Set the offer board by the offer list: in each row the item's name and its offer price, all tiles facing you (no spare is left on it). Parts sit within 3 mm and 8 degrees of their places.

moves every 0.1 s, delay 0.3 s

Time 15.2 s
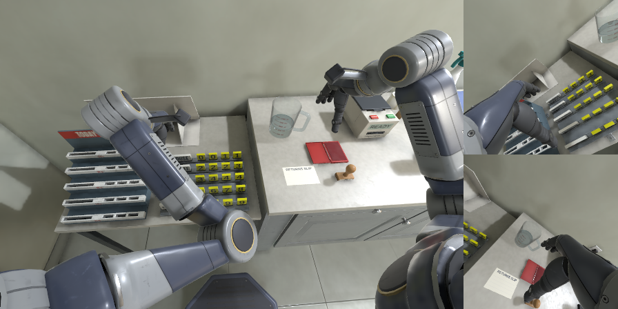C553 R567586352500600500496500600096t515488623i521606624m504606625r487607622l472604602e609584281 L455601338500600500505500400096t515512623i521394624m504394625r487393622l472396602e498596273 E497553

R499504499e500505500 L499505499e500505500
R499512498e500513501 L499513498e500513500
R499520498e499521500 L499520498e500520500
R499524499e499524499 L499524499e499524498
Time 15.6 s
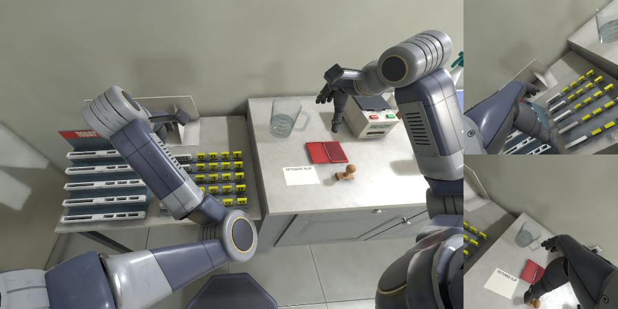C553 R567587352500600500495500600096t515488623i521606624m504606625r487607622l472604602e609584281 L455601338500600500505500400096t515512623i521394624m504394625r487393622l472396602e498597272 E497553

R499523499e499523499 L499523499e499523498
R499520499e500520500 L499521499e500521500
R499520499e500520501 L499521499e500521500
R499520498e499521501 L499520499e500521500
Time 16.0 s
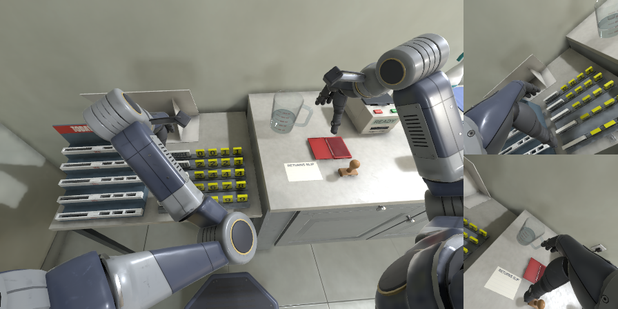C553 R567588352500600500496500600096t515488623i521606624m504606625r487607622l472604602e608586280 L454602338500600500505500400096t515512623i521394624m504394625r487393622l472396602e497598272 E497553

R498516498e500518502 L499516499e500518503
R498507499e501510504 L499508498e501511505
hold
L499499499
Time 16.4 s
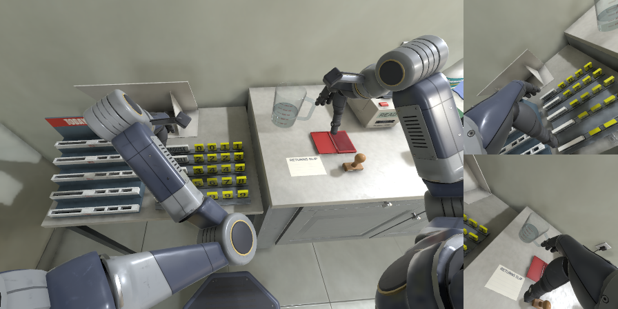C553 R567588352500600500496500600096t515488623i521606624m504606625r487607622l472604602e608585280 L455602338500600500505500400096t515512623i521394624m504394625r487393622l472396602e497597272 E497553

hold
hold
hold
E512501
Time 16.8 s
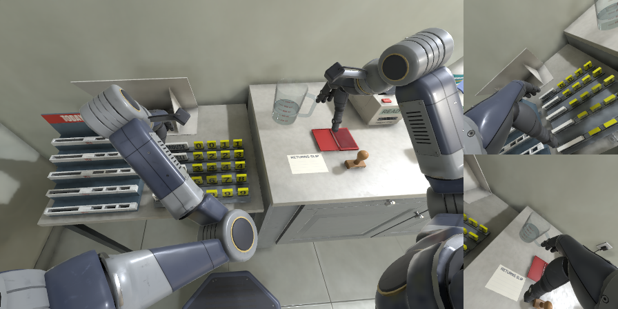C553 R567586352500600500495500600096t515488623i521606624m504606625r487607622l472604602e609584281 L455600338500600500505500400096t515512623i521394624m504394625r487393622l472396602e498596273 E497553

E538503
E571506
E597508
E608509
E598509
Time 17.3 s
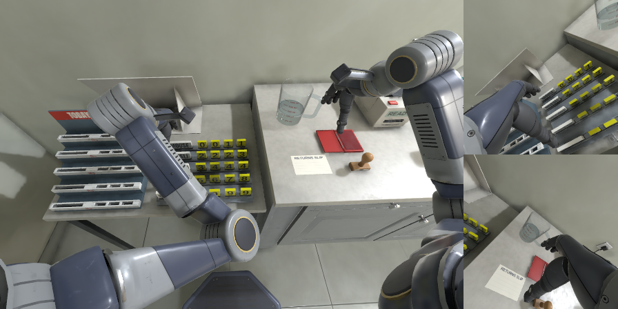C554 R577586346500600500504500600096t515488623i521606624m504606625r487607622l472604602e613584272 L464600341500600500496500400096t515512623i521394624m504394625r487393622l472396602e502596273 E502553

E570506
hold
hold
hold
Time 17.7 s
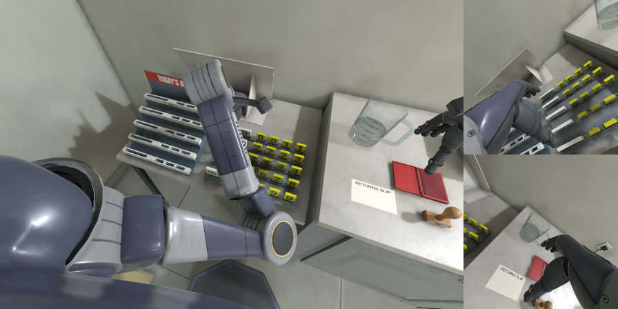C556 R620585304500600500546500589096t515488623i521606624m504606625r487607622l472604602e620583221 L515600347500600500454500411096t515512623i521394624m504394625r487393622l472396602e520595269 E527555

hold
hold
hold
L498499501
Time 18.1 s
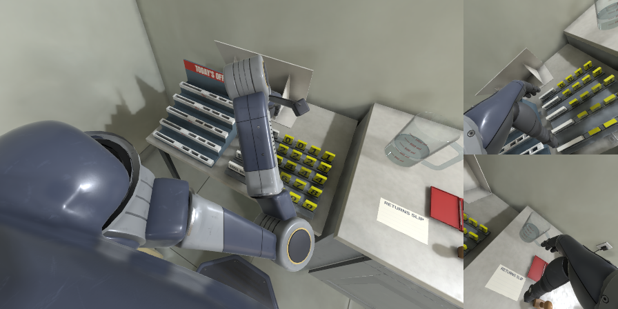C556 R626585293500600500553500585096t515488623i521606624m504606625r487607622l472604602e619583210 L525599345500600500447500415096t515512623i521394624m504394625r487393622l472396602e524595267 E532556

L497497508500497499500
L496493518500494497500
L495489529500490495500
L494487538500487494500
L494486541501486493500
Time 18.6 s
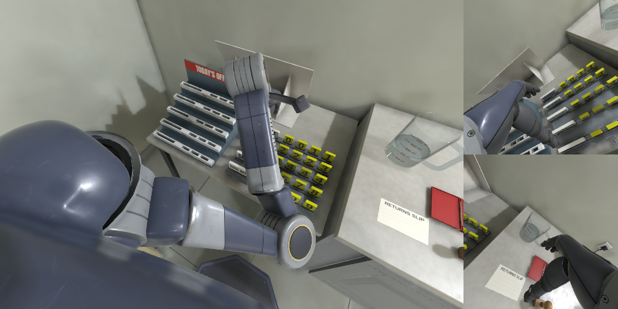C556 R626585293500600500553500585096t515488623i521606624m504606625r487607622l472604602e619583211 L525598349502600500450501413096t515512623i521394624m504394625r487393622l472396602e525593270 E532556

L494485542501486493500e506478527
L494484543501485493500
L493483544501484493500
L493483544501484493500
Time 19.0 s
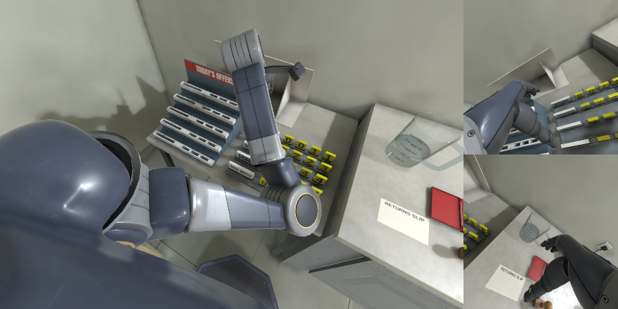C556 R626585293500600500553500585096t515488623i521606624m504606625r487607622l472604602e619583210 L523592366511599501469504405096t515512623i521394624m504394625r487393622l472396602e528585282 E532556

L493484544501484493500
L494485543501485493500
L494485542501485493500
L494484543501485493500
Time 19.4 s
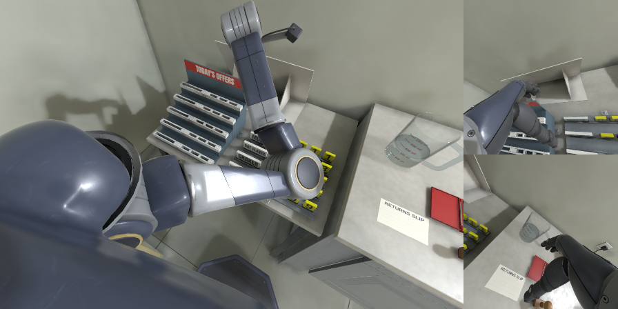C556 R626585293500600500553500585096t515488623i521606624m504606625r487607622l472604602e619583210 L521585386520598505493506400096t515512623i521394624m504394625r487393622l472396602e527576295 E532556

L494484543501485492500
L494484542501485493500e488479526
L494485542501485493500e486479525
L494485542501484493500
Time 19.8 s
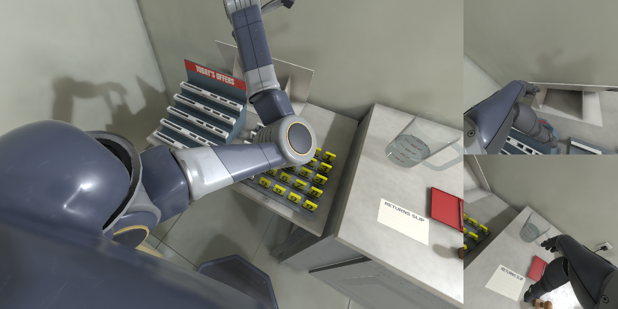C556 R626585293500600500553500585096t515488623i521606624m504606625r487607622l472604602e619583210 L520579405529595511516506401096t515512623i521394624m504394625r487393622l472396602e523568307 E532556

L494485542501485493500
L495487535501487494500
L496490526501490495500
L498493518501493496500
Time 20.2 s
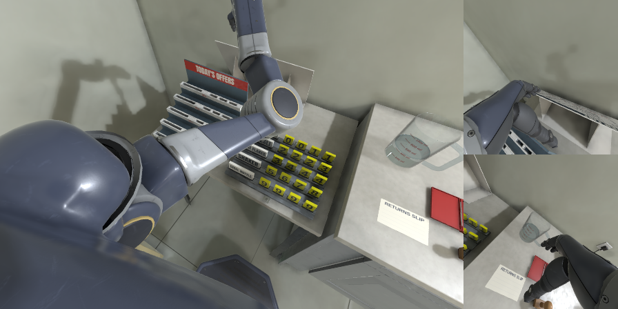C556 R626585293500600500553500585096t515488623i521606624m504606625r487607622l472604602e619583210 L518572424535592518538504408096t515512623i521394624m504394625r487393622l472396602e515559319 E532556

L498494513500495498500
L499497506500497499500
hold
hold
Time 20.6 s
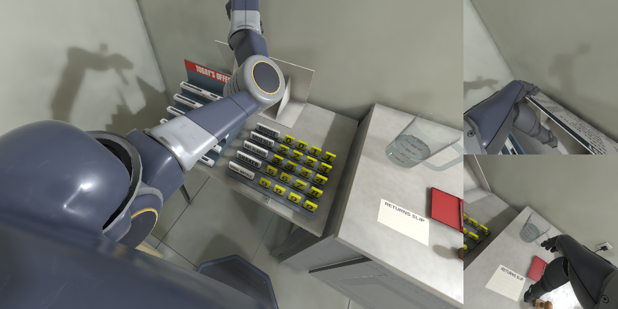C556 R626585293500600500553500585096t515488623i521606624m504606625r487607622l472604602e619583210 L517569434537590522549502413096t515512623i521394624m504394625r487393622l472396602e508554326 E532556

hold
hold
hold
L498499498
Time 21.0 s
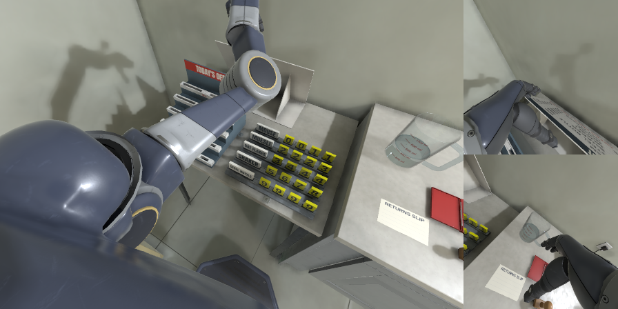C556 R626585293500600500553500585096t515488623i521606624m504606625r487607622l472604602e619583210 L517568434537590523550502413096t515512623i521394624m504394625r487393622l472396602e508553326 E532556

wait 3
Lm500501500
Li498500500m500515500r500508501l500501501
Li496500500m500547485r500538496l502520507
Li495500500m501554465r502562471l505552498
Lm502539454r502552451l507561471
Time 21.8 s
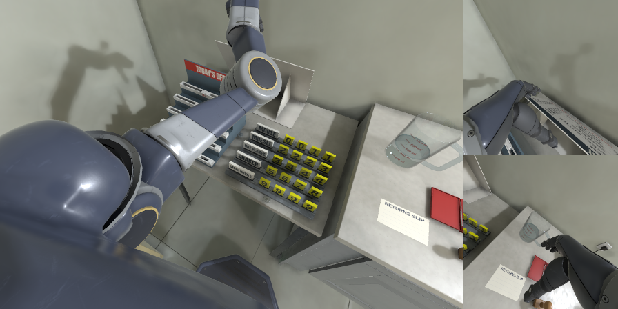C556 R626585293500600500553500585096t515488623i521606624m504606625r487607622l472604602e619583210 L517568434537590523550502413096t515512623i521394624m504395625r487393622l472396602e508553326 E532556

Li498500500m502516466r503524452l505539452
Lr501504474l502512465
Ll500499484
Ll501500497
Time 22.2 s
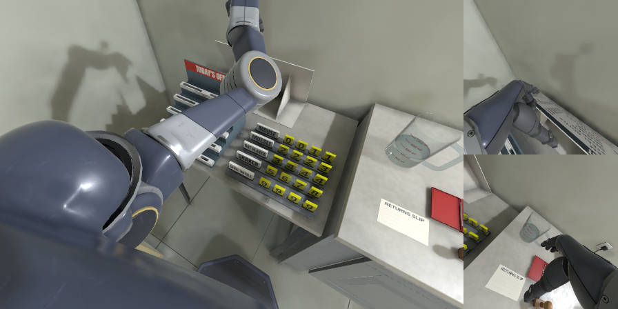C556 R626585293500600500553500585096t515488623i521606624m504606625r487607622l472604602e619583210 L517568434537590523550502413072t515512623i516396624m505454584r490459582l478458587e508553326 E532556

L499501495t500492501i500508501l500499497
R500499498 L499504490t500488502i500511502
R501499497 L501509483t500486501i500513501
R502499497 L501512476t500488500i500513500
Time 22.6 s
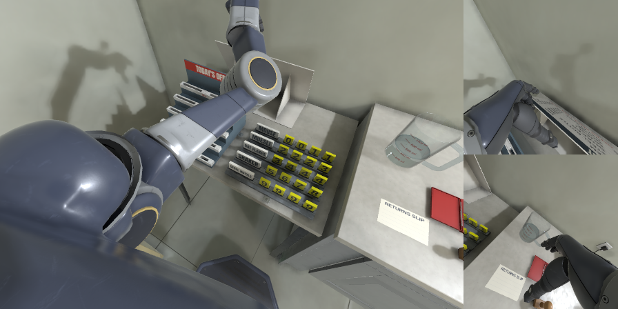C556 R626585293500600500553500585096t515488623i521606624m504606625r487607622l472604602e619583210 L517568434537590523550502413071t515512623i515395624m506457575r490460567l479462562e509554326 E532556

R503499498 L502514471500503501500t500490500i500511500
R503499498 L502515470500507503500t500489500i500511500e518517478
R502499497 L502516470500510505500t500489500i500512500e516515478
R501498497 L502516470500511505500t500490500i500512500
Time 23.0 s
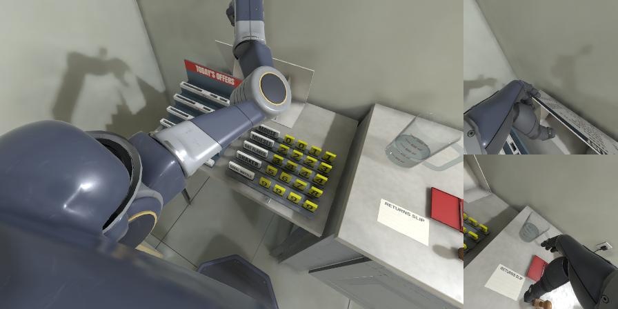C556 R627585292500600500553500585096t515488623i521606624m504606625r487607622l472604602e619583209 L518573426538590523549502413045t515495625i515413625m506457575r490460567l478461560e516562318 E532556

R501498498 L501516470500511505500t500491500i500512500
R502499498 L501516471500511506500t500491500i500505500
R502499498 L502516471499511506500t500490500i500506500
R502498497 L502516471499511505500t500497499i500506499m500500499r500500499
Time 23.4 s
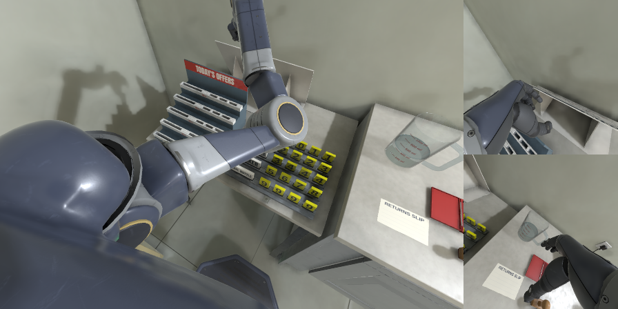C556 R628585291500600500553500585096t515488623i521606624m504606625r487607622l472604602e619583209 L519580413534592519536505407025t515482625i515428626m506457575r490460567l478461560e522569308 E532556

R502498497 L502517472500511505500t501489497i502516496m500500497r500500497l501500498
R502499497 L502517472500512505500t500497499i500503499m499500500r500499500l501500500
R502499498 L502518472499512505500t500491498i500506498m500500499r500499499l500500499
R502498498 L502519472499511505500t500503501i499495502m500500501r500500501l500500501e502516480
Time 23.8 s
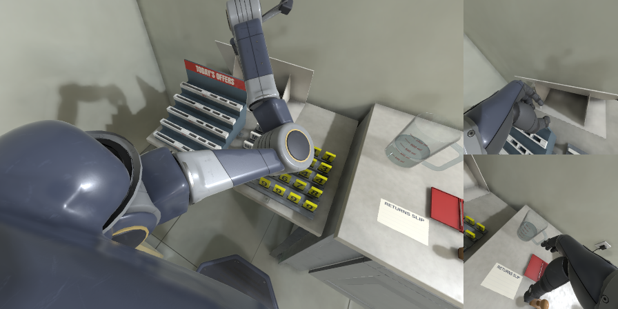C556 R629585290500600500553500585096t515488623i521606624m504606625r487607622l472604602e619583208 L520587400529595513519508402011t515473624i516436625m506457574r490460566l478461560e525577299 E532556

R501498498 L502520473500511506500t499503502i499494502m500500501e501516480
R501498498 L501520474500511506500t499505502
R502498498 L501520474500511505500
R502498498 L501522475500511505500
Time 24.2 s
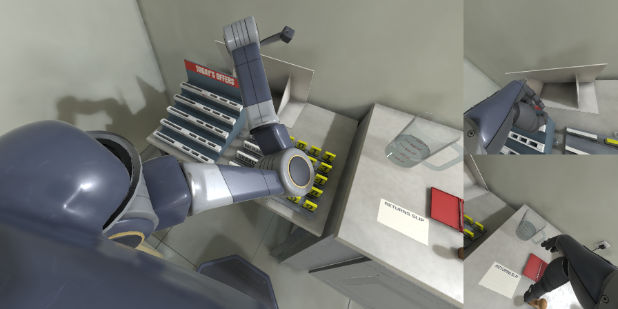C556 R631584290500600500553500585096t515488623i521606624m504606625r487607622l472604602e619583207 L521595388523597509502509400004t516468623i516440624m506457573r490460565l479461559e526585291 E532556

R502499497 L502523476499511505500
R502499497 L502524477499511505500
R502499498 L501525478500511505500
R502498498 L501527480500511505500
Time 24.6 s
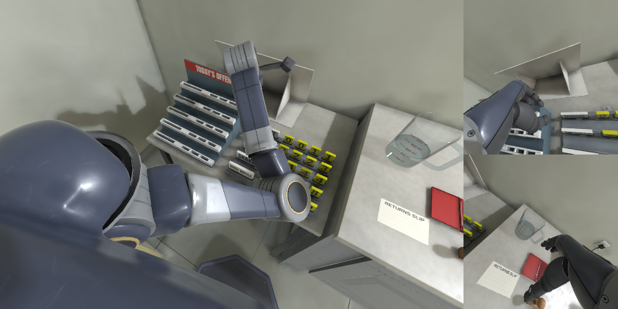C556 R632584289500600500553500585096t515488623i521606624m504606625r487607622l472604602e619583207 L522605377516599506484509402010t515471625i515436625m506457574r490460566l479461560e523594282 E532556

R501498498 L501528481500511505500e487517483
R501498498 L501528482500511505500
R502499497 L501529484500510505500
R502499497 L500530486500509504500
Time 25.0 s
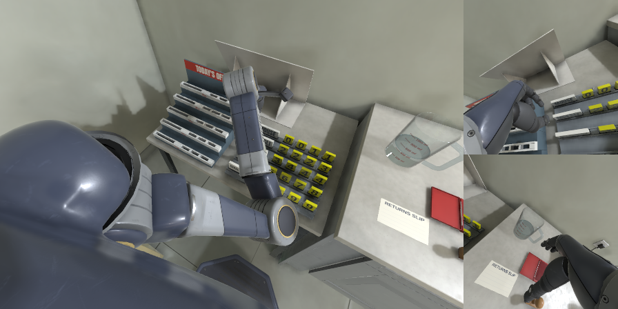C556 R634584288500600500553500585096t515488623i521606624m504606625r487607622l472604602e619582206 L523616368509600504467507406010t515471625i515436625m506457574r490460566l479461560e517603274 E532556

R501499498 L500530490499507503500
R501498498 L499528494
R501498498 L499523496
R501498498 L499517498e493505493
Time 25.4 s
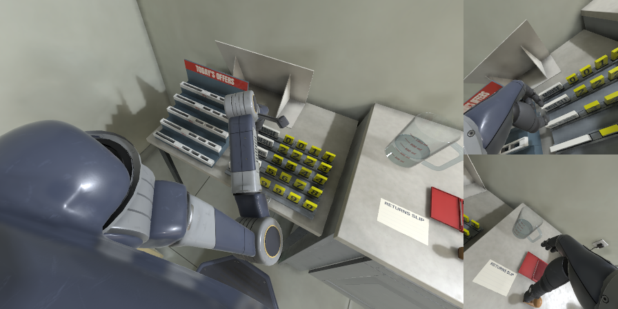C556 R635584287500600500553500585096t515488623i521606624m504606625r487607622l472604602e619583206 L523629361502600503453504412010t515471625i515436625m506457574r490460566l479461560e509611268 E532556

L499510499e498502496
L499504500e500500499
L499501500
hold
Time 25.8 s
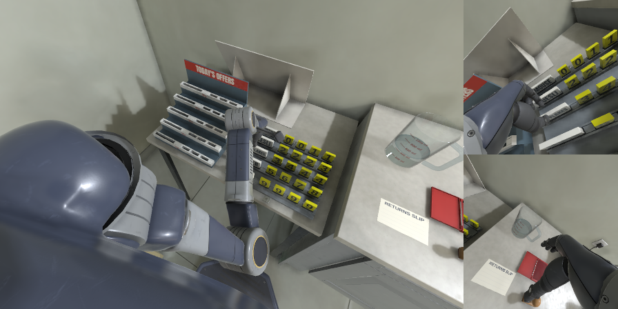C556 R636583286500600500553500584096t515488623i521606624m504606625r487607622l472604602e619583205 L524639360502600502452503412010t515471625i515436625m506457574r490460566l479461560e506613265 E532556

hold
hold
hold
R497499499 L499499500
hold
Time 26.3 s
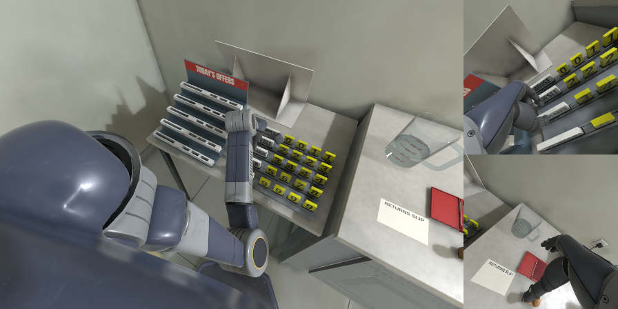C556 R636583286500600500553500585096t515488623i521606624m504606625r487607622l472604602e619583205 L524639360502600502452503412010t515471625i515436625m506457574r490460566l479461560e506613265 E532556

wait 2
Le494505502
Le483512506
L498499501e475516509
R498498500 Le474515510
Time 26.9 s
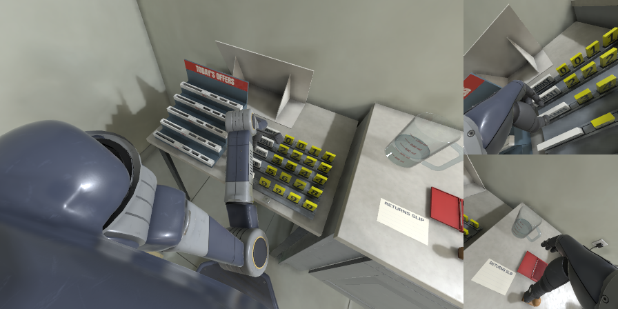C556 R636583286500600500553500585096t515488623i521606624m504606625r487607622l472604602e619583205 L524639360502600502452503412010t515471625i515436625m506457574r490460566l479461560e505614265 E532556

Le475513509
L499500499e477511509
Le478509509
Le480507509
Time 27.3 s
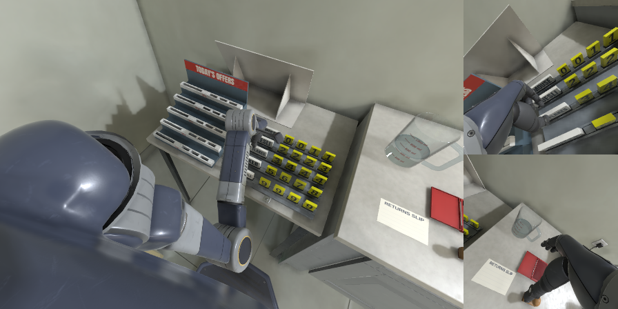C556 R636583286500600500553500585096t515488623i521606624m504606625r487607622l472604602e619582205 L524639361501600503452503412010t515471625i515436625m506457574r490460566l479461560e494621269 E532556

Le482506508
Le484505508
hold
Le495502503
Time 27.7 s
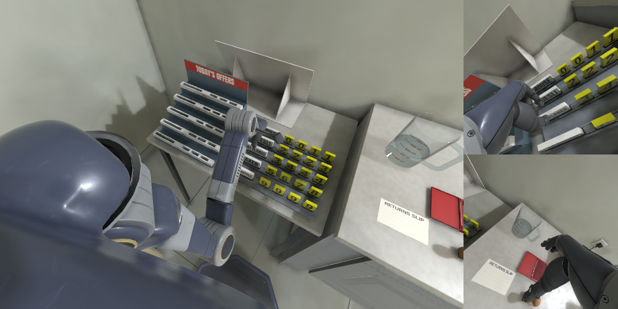C556 R636583286500600500553500585096t515488623i521606624m504606625r487607622l472604602e619583205 L524639360501600503452503412010t515471625i515436625m506457574r490460566l479461560e485624273 E532556

hold
hold
hold
L499508500
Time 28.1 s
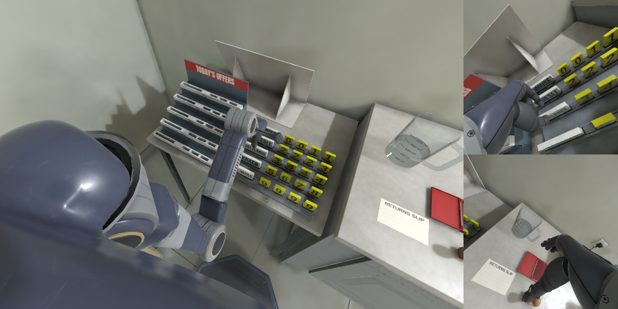C556 R636583286500600500553500585096t515488623i521606624m504606625r487607622l472604602e619582205 L524639360501600502452503412010t515471625i515436625m506457574r490460566l479461560e482625275 E532556

L499516500
L499520499
L499519499
L499515499
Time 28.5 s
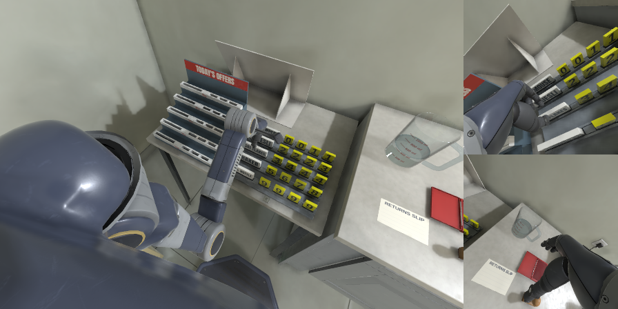C556 R636583286500600500553500585096t515488623i521606624m504606625r487607622l472604602e619582205 L524641360501600502452503412010t515471625i515436625m506457574r490460566l479461560e480625274 E532556

L499510500
L499504500
hold
hold
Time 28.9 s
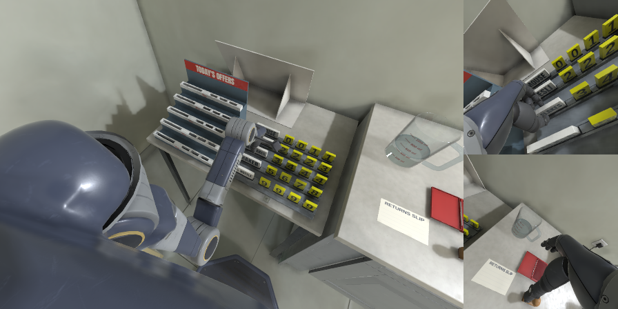C556 R636583286500600500553500585096t515488623i521606624m504606625r487607622l472604602e619582205 L524649360501600502452503412010t515471625i515436625m506457574r490460566l479461560e477626272 E532556

Lt500493500i500505500
hold
Lt500493500i500506500
Lt500494500i501506500
Lt500494500i501506500
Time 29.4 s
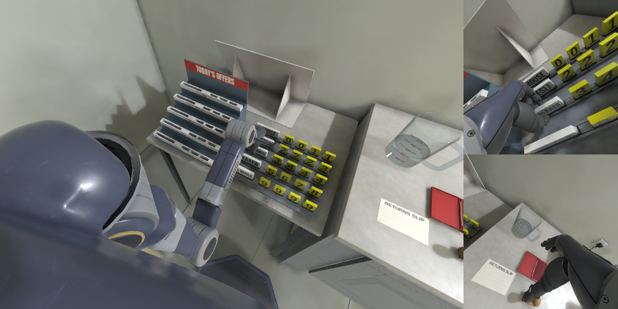C556 R636583286500600500553500585096t515488623i521606624m504606625r487607622l472604602e619582205 L524649360502600502452503412005t515468625i515439626m506457574r490460566l479461560e477626272 E532556

Lt501495498i501504498
Lt501491496i501508496m500500498r500499498l500500498
Lt502487495i502512495m500500497r500500497
L499495500t501488496m500500497r500500497l501500497
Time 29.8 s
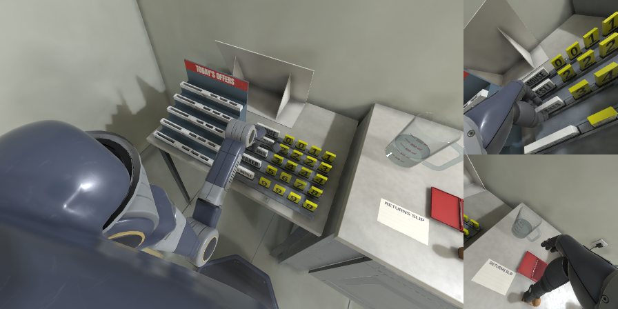C556 R636583286500600500553500585096t515488623i521606624m504606625r487607622l472604602e619582205 L524649360502600502452503412000t515464626i516442627m506457574r490460566l479461560e477626272 E532556

L499486499m500500497r500500497
L498477499m500500497r500500497l501499498
L497470499m500500497r500500497l500500498
L488467498
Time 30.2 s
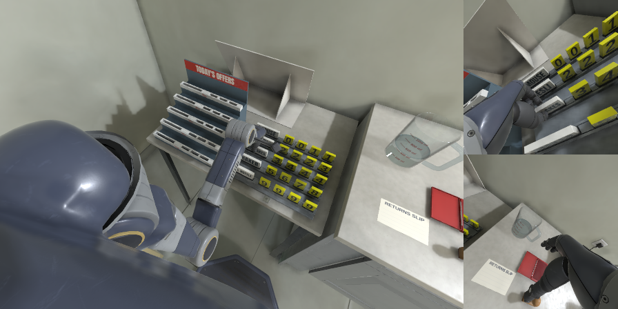C556 R636583286500600500553500585096t515488623i521606624m504606625r487607622l472604602e619582205 L524648360502600502452503412000t515463624i516443625m506456571r490460563l479461557e478626272 E532556

L474468495501500501500m500500497r500500497l500500498
L461477492
L453490490500500501500m500500497r500499498l500499498
L449500490500500501500
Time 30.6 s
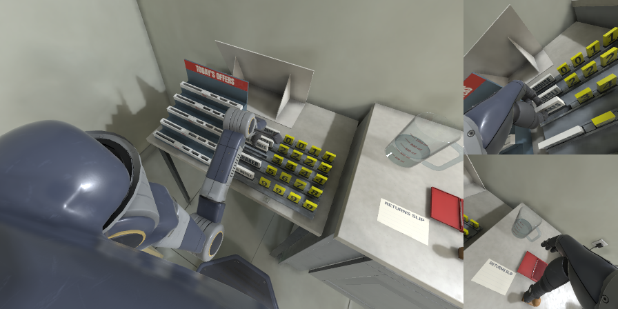C556 R636583286500600500553500585096t515488623i521606624m504606625r487607622l472604602e619582205 L520635360501600503452503412000t515463625i516443625m506456568r490460560l479461554e481625275 E532556

L448503490501500501500m500500497r499499499l500499498
L448504492
L448504495500500501500
L448504499500500502500t502488496m500499499r500499499l500499500
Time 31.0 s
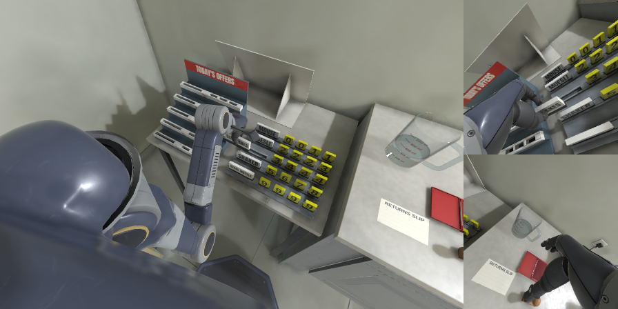C556 R636583286500600500553500585096t515488623i521606624m504606625r487607622l472604602e619582205 L500632356500600504452504412000t515463625i516443625m506456565r490459557l478459552e472627271 E532556

L449504505
L450504511501500501500
L451504516501500501500e520495529
L453504520
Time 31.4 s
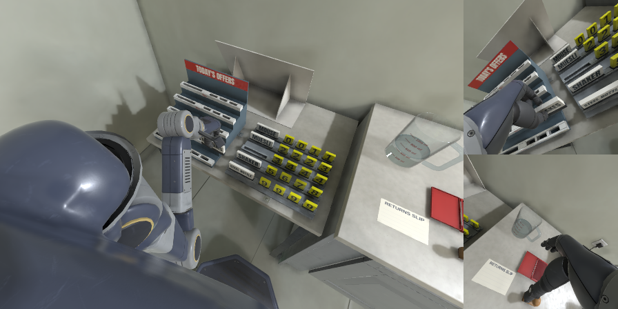C556 R636583286500600500553500585096t515488623i521606624m504606625r487607622l472604602e619582206 L478633355498600505452503412000t515463624i516443625m506455563r490458556l478458551e469627270 E532556

L455503524500500501500
L455503526501500502500
L455503526501500502500
L458503523501500502500
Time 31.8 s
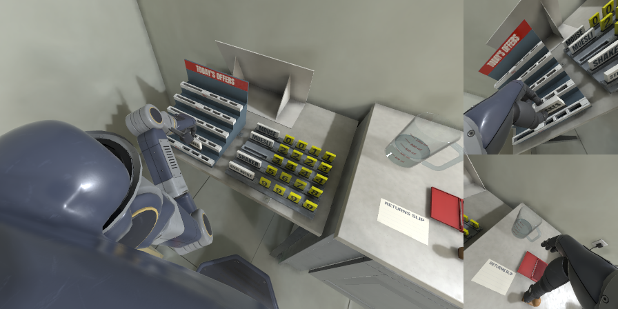C556 R636583286500600500553500585096t515488623i521606624m504606625r487607622l472604602e619582205 L458635363498600506452504412000t515463624i516443625m506455563r490458556l478458551e476624285 E532556

L463503521
L470505517
L477506513
L485507508
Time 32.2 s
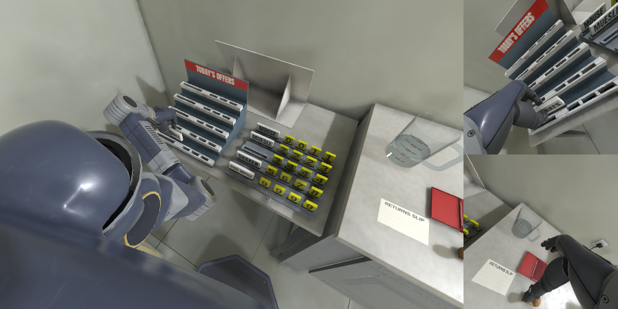C556 R636583286500600500553500585096t515488623i521606624m504606625r487607622l472604602e619582205 L439637373496600507452504412000t515463624i516443625m506455563r490458556l478458551e473618302 E532556

L492508504
L496506501
hold
hold
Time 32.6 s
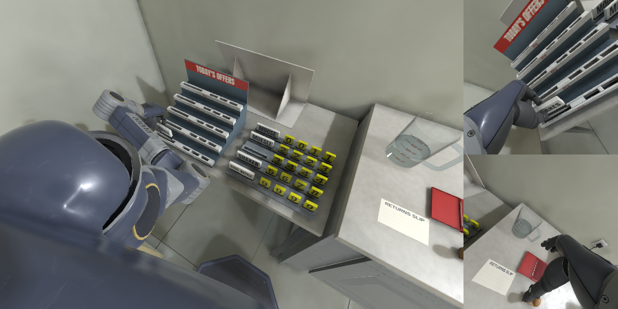C556 R636583286500600500553500585096t515488623i521606624m504606625r487607622l472604602e620582205 L430640379495600507452503412000t515463624i516443625m506455563r490458556l478458551e470616307 E532556

hold
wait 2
L500499499
hold
hold
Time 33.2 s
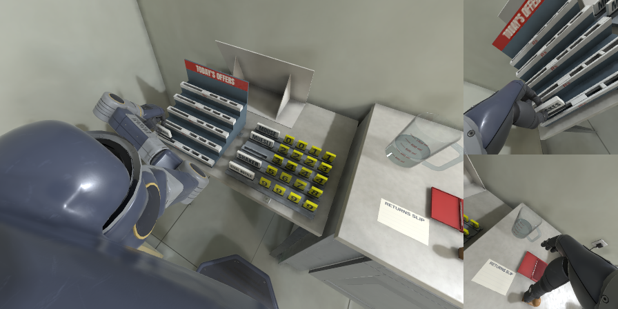C556 R636583286500600500553500585096t515488623i521606624m504606625r487607622l472604602e620582205 L430641379495600507452504412000t515463624i516443625m506455563r490458556l478458551e470616307 E532556

L501506499501499501500
L501511500
L500511499501499500500
L500507499
L502505498
L503502498
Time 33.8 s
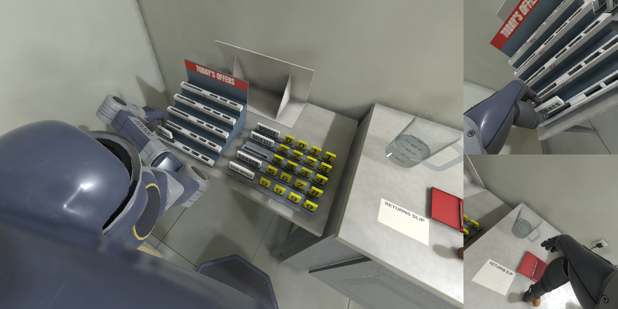C556 R636583286500600500553500585096t515488623i521606624m504606625r487607622l472604602e619582205 L430644379494600508453504412000t515463624i516443625m506455563r490458556l478458551e470617305 E532556

L503501498e504499500
L502501498499500499500
L500504499498500497500
L498506500497500495500
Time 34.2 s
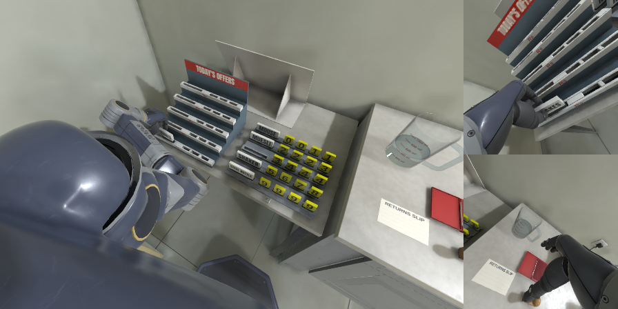C556 R636583286500600500553500585096t515488623i521606624m504606625r487607622l472604602e620582205 L431646379494599508453504412000t515463624i516443625m506455563r490458556l478458551e471618303 E532556

L497507501497500495500
L497506501498500497500
L498503500
hold
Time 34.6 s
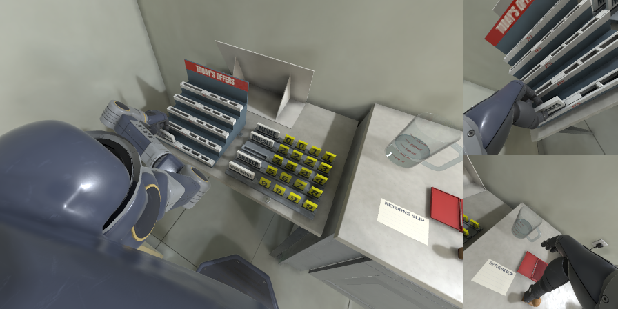C556 R636583286500600500553500585096t515488623i521606624m504606625r487607622l472604602e619583205 L431649379499600505453504412000t515463624i516443625m506455563r490458556l478458551e470617306 E532556

hold
hold
Lt501491497i501508497r500499500
Lt500497499i500503499
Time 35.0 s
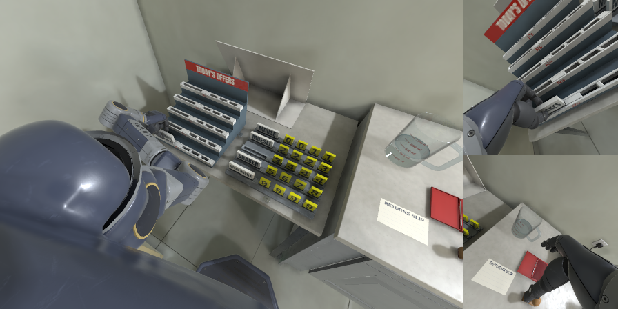C556 R636583286500600500553500585096t515488623i521606624m504606625r487607622l472604602e619583205 L431649379501600504453504412000t515463624i516443625m506455563r490458556l478458551e469616307 E532556

L499501500t500501500i500499500r500501500
L499499499t500502500i500498500r500501500
L499492499t500503500i500496500
L500483499t500504500i499496500
L503473498t500505500i499495500m500501505r500500503l501502502
